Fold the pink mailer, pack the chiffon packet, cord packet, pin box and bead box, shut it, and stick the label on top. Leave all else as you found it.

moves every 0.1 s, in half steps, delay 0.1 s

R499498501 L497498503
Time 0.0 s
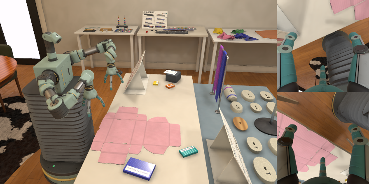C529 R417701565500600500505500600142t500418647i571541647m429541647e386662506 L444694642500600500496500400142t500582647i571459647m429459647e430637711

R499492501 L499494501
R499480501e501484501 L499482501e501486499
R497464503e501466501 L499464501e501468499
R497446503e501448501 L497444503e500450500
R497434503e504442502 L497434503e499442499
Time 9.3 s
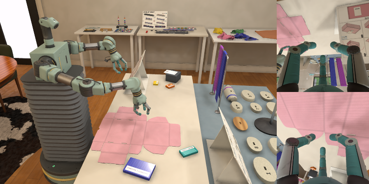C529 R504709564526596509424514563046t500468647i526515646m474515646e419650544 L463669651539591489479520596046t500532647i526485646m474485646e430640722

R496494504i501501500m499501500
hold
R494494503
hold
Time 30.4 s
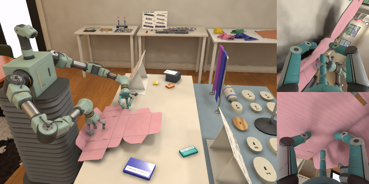C529 R425728546514594530401511513070t500456646i536522645m462522647e383672467 L473718594513545412578440480040t500528647i524486647m476486647e404679678

Ri507498504 L505516463
L503510476
Ri507498503
Ri508498503
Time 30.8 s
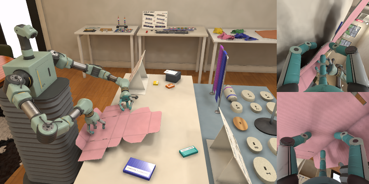C529 R425728546515594530402511514070t500457647i536522647m462522647e383672467 L474721589513545412578440480040t500528647i524486647m476486647e405681673

Lt500495500i496502500m504502500
Ri509498502 L499498499t500494500
Lt500494500i495503500m505503500
Rt500497501 Lt500494500i495503500m505503500
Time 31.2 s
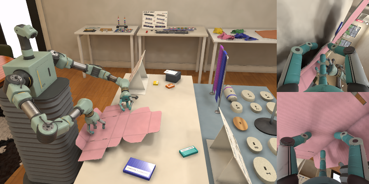C529 R425728546515594530402511514070t500457647i536522647m462522647e383672467 L474721589513545412577440481032t500523647i521488647m479488647e406681673

Ri510498502 Lt500494500i495503500m505503500
Lt500494500i495503500m505503500
Lt500494500i495503500m505503500
Ri511498502 Lt500494500i495503500m505503500
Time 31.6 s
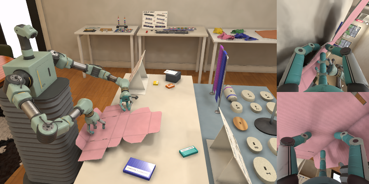C529 R425728546515594530402511514070t500457647i536522647m462522647e383672467 L474721589513545412577440480018t500516647i515491647m485491647e405681673

Lt500494500i495503500m505503500
Rt500496500i512498502 Lt500494500i495503500m505503500
Lt500493499i499500499m505503499
Lt500493499m505503500
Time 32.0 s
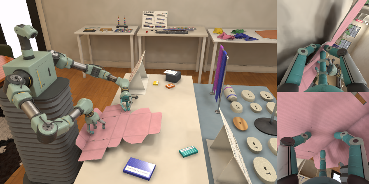C529 R425728546515594530402511514070t500456647i536522646m462522647e383672467 L474721589513545412577440481008t500510648i512493648m490494647e405681673

Ri513498502 Lm505503500
Lt500497498i496502498m502501499
Lt500492495i488507494m509505494
Rt500497501i514499502 Lt500485491i480512488m516509488
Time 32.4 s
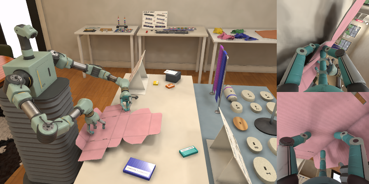C529 R425728546514594530402511514071t500456646i537521646m462522647e383672467 L474721589513545412577440481005t500507647i514492648m492496647e405681673

Lt500481489i476514484m521512484
Lt500482489
hold
Ri515499502
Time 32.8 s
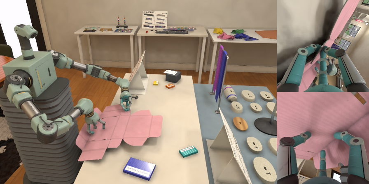C529 R425728546514594530402510514071t500455647i536521646m462522647e383672467 L474721588513545411577440481001t500505647i511494647m493497646e405681673

Ri516500502
hold
R501518499504498499500 L500500500504498502500t500483490i480512486m520510486
R504520499504498504500t500498500i517500503 L499496496516498499500t500485491i481511488m518509488
R504522499505498512500 L500492492527496497500t500486492i482510489m517508489
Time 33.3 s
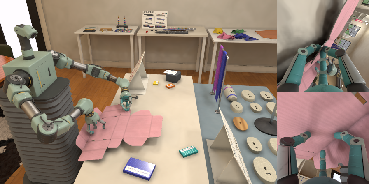C529 R425728547514594530402510514071t500455647i537521646m462522647e383672467 L474721588513545412578440481001t500505647i511494647m493497646e405681673

R506522497506500516500t500499500 L498488486537496496500t500487492i483510489m516508489
R506524497506500519500i518500503 L498488483540496496500t500489494i486508492m513506492
R506526497508500520500 L498488477541498498500t500491495i489506494m510505494
R504528499508498520500 L498490474541500500500t500490495i488507493m511506493
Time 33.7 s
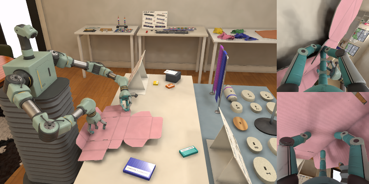C529 R426728547506595531401502514071t500456646i537522646m462522647e385671469 L474720587516559421577443472001t500506647i511494646m493497646e409674674

R503530497508498520500 L500492470540500502500t500489494i487508492m512506492
R501532499508498520500t500497501i518499502 L500494467541500503500t500488493i486508491m513507491
R501534499507500523500 L499496466542500502500i486508492
R499534499506500522500 L498494462542502502500
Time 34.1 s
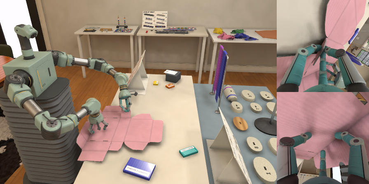C529 R427727546495594532401490514071t500457646i537523646m462522647e388670471 L474719584516576437577451460000t500505647i510494646m494496646e416664669

R496534498506500516500i519497502 L495494450542504502500t500489494
Rt500495502 L493492439545504502500
Rt500494502 L490490436548504502500
Ri518496502 L486492440548504502500
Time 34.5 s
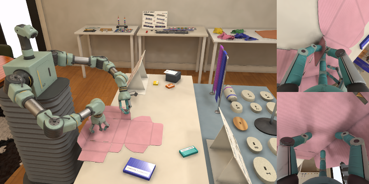C529 R428727546487593534403481515071t500459646i538524647m462522647e390669473 L474719577514589458577463448000t500505647i510495646m494496646e423654656

Rt500493502i518495502 L481490452538494503500
L475486463525482504500
Rt500492502 L459480475513468505500m512508492
Ri519494501 L446476482501460504500
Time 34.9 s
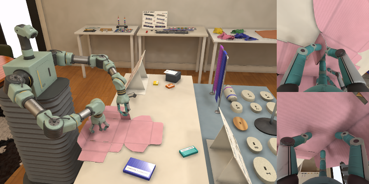C529 R428727546487593534403481515071t500458646i538524647m462522647e390669473 L472718571514597482579478443002t500505647i514495647m495496646e427646640

Rt500491502 L434480487497456503500
L431488493493454501500e499496523
Rt500490502i519493501 L429498494492452500500e499502517
L431506493492452500500
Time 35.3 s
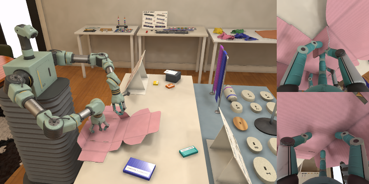C529 R428727546487593534403481515071t500458646i538524647m462522647e390669473 L463715569517598487591479463005t500505646i519502647m495495646e428643640

Rt500490502 L434518493496452504500
L441528492500456508500
R493536498t500490502 L459538491504468513500
Ri519494500 L479544495506482516500
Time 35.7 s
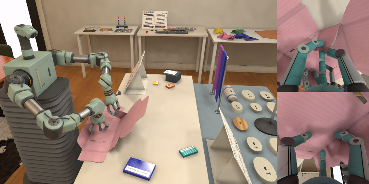C529 R428727546487593534403481515071t500457647i538522647m462522647e390669473 L453716569521597490597478490006t500504646i521506646m495494646e427643641

L493550495505494517500
L500554500505498517500
L504556502502498517500
Ri520494500 L506554503501498516500
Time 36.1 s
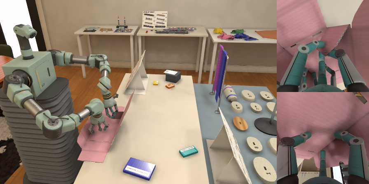C529 R427727546488593535403482515071t500456647i538522647m462522647e390670473 L450721568515599497599485496003t500503645i517505644m495494646e427646636

Rt500491501 L507552505
L507548505500500508500
L505542506
Rt500492502i520495501 L503544506501500507500
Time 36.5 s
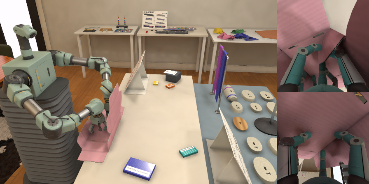C529 R427727546488593535403482515071t500456647i538522646m462522647e389670473 L450726568510599498599490497000t500503645i512497645m494494646e427650634

L503546506
Rt500493501 L503540503
Rt500493501
Ri520496501
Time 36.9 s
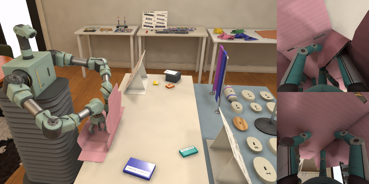C529 R427727546488593534403482515072t500456647i538521646m462522647e389670473 L450729568509600498600491498000t500503646i511496645m494495646e427652634

Rt500494501
hold
Rt500495502
R497530497
R500506492i520497501 L503534503502502514500
R502480482504498502500t500500501i508497502m502499500 L503536503505502520500
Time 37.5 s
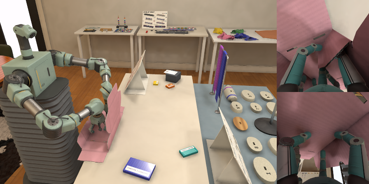C529 R427727546488593534403482515072t500456647i538521646m462522647e390670473 L450730568510599498599490498000t500504646i511497645m494495646e427652634

R505460461508506500500t500503499i497498500m505497499 L501540504506502524500
R507446439514518501500t500510497i485496497m511494497 L500540506507500526500
R501448415520530501500t500513497i478494495m514492496 L497542506
R498460397524536503500t500500501i499502500m497502501
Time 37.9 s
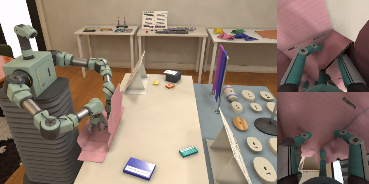C529 R428722541489592538403481517064t500459646i537518647m468519646e387667468 L450730568502600500600498497000t500503646i511496645m494495645e427652631

R497472381525540501500m492504502 L494542505502502511500
R497480372525540501500i508505502
R496486368526534498500t500498500
R498490367526528496500
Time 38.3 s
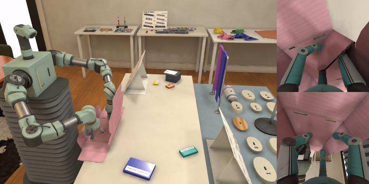C529 R428716523498585552409477535064t500459647i534519647m466520646e371666454 L450730568500600501600500498000t500503646i511496645m494495645e427652630

R499494365527524491500
R507498369528520486500
R533506391524510481500
R563516421518496478500
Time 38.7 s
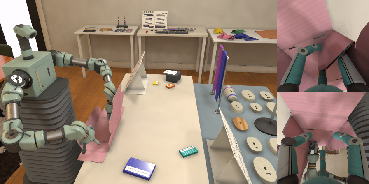C529 R428715500511576564415474545065t500459647i535520647m465520646e354665445 L450730568500600501600500498000t500503646i511496645m494495645e427652630

R594526458512486478500
R604532486507482480500
R584528527503486486500
R554518559
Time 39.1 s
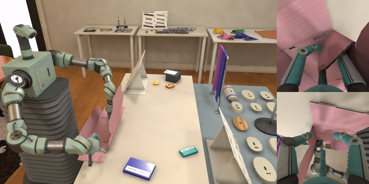C529 R440718490516567572410480539066t500459647i535520647m465520646e362668449 L450730568500600501600500498000t500503645i511496645m494495645e427652630

R512510573
R480502567
R448498550
R427494539
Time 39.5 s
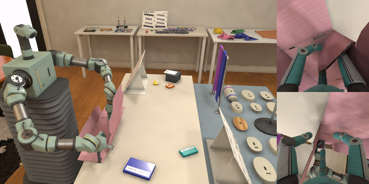C529 R446720500516567573408483536066t500459647i535520647m465520646e367671454 L450730568500600501600500498000t500503645i511496645m494495645e427652630

R423494546
R432494562
R457496580500504500500t500502500
R479498590500510500500
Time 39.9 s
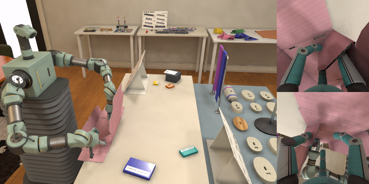C529 R433720507517567572408484536067t500457647i535520647m465520646e356672448 L450730568500600501600500498000t500503645i511496645m494495645e427652630

R504500594500520500500t500503499
R523502593501528501500
R543502585501534501500
R556500571501534501500
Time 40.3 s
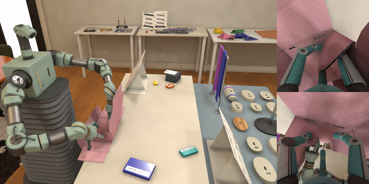C529 R432719522524567570412484545065t500459646i535520647m465520646e356675450 L450730568500600501600500498000t500503645i511496645m494495645e427652630

R547500546500526500500
Rt500500501
hold
hold
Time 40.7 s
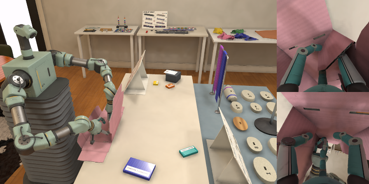C529 R439720532534567566421483558065t500460646i535520647m465520646e361680455 L450730568500600501600501498000t500503645i511496645m494495645e427652630

hold
R501500501t500499500
Rt500498500
R486500488500492500500
R462498464500478500500
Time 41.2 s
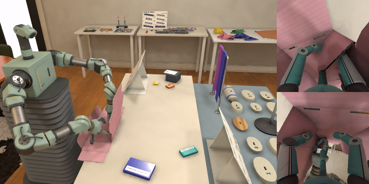C529 R439720532535567566421484559065t500460647i535520647m465520646e361680455 L450730568500600501600500498000t500503645i511496645m494495645e427652630

R448498431500466500500t500498500
R453498404500464500500
R465498391501472501500t500499500
R475498387503486506500
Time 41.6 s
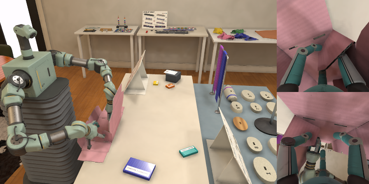C529 R431719520523567571412484544066t500458647i535520647m465520646e356675450 L450730568500600501600500498000t500503645i511496645m494495645e427652630

R472500393505500512500t500501500
R466502401506518519500
R455504409506528524500
R447506418507536526500
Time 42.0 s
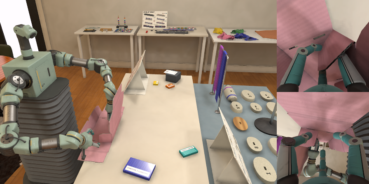C529 R426719502519566572414476545066t500459647i535520647m465520646e349670445 L450730568500600501600500498000t500503645i511496645m494495645e427652630

R444506432507536526500
R443506452507536526500
R443506487506528522500
R442508531
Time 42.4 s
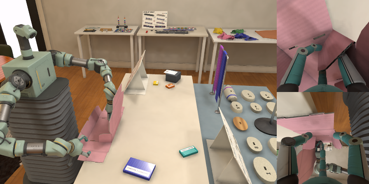C529 R416720490525567570430462560065t500459647i535520647m465520646e337664439 L450730568500600501600500498000t500503645i511496645m494495645e427652630

R456510565503506506500
R481508577
R515504567
R543498550
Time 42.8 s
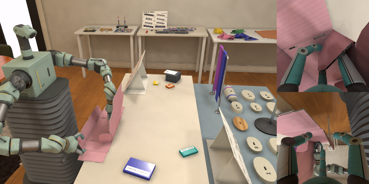C529 R409722500525567570434458563065t500459647i535520647m465520646e331661438 L450730568500600501600500498000t500503645i511496645m494495645e427652630

R567490531
R580480516
R584478518
R581478532
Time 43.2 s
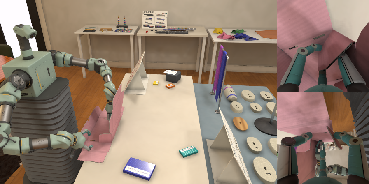C529 R420720505525566570434458563066t500459647i536521647m465520646e339667441 L450730568500600501600500498000t500503645i511496645m494495645e427652630

R570484553499498499500
R553490570497494497500
R533496581496488493500
R514498587495478488500
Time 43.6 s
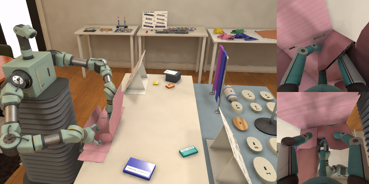C529 R431718514524567570433459562067t500459647i537521647m465520646e351671446 L450730568500600501600500498000t500503645i511496645m494495645e427652630

R497502586495470483500i498500500
R481506583494464478500i498500500
R474508564497468481500i498500500
R480506540498480489500
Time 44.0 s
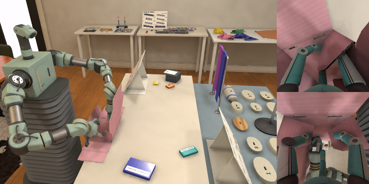C529 R430718528519567572419469550065t500459647i535520647m465520646e358674450 L450730568500600501600500498000t500503645i511496645m494495645e427652630

R493486498
R500456459i500501500
R500442429501506504500i500502500
R495454420505516512500i501502500
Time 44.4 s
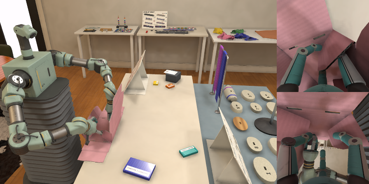C529 R427715527516567573415472545063t500461646i534520647m465520646e358674450 L450730568499600501600501498000t500503645i511496645m494495645e427652630

R488476424508526517500t500496501
R476492432510534523500i501500500
R466498436510536526500
R459500437511538527500
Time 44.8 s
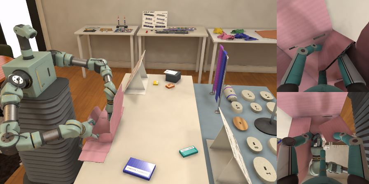C529 R425710514521565573426462556066t500459647i535521647m465520646e351668444 L450730568499600501600501498000t500503645i511496645m494495645e427652630

R451500437511536527500
R445500437511536527500
R450498448509530522500
R469500469
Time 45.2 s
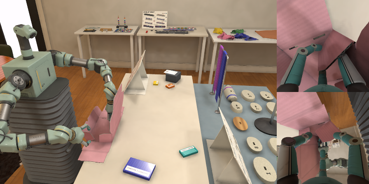C529 R416710503526564572447447566066t500459647i535520647m465520646e338662439 L450730568499600501600501498000t500503645i511496645m494495645e427652630

hold
hold
hold
hold
